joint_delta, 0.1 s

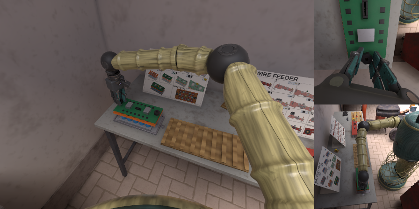R joints 102 -10 74 73 106 77 -162, 693 354 122, 1 0 -100, -88 48 -1, 27. Torso joints 634. Base. Camera 131 18 667, 71 15 -69, 21 -98 0

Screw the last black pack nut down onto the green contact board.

R498501498501499499501483 B500500500
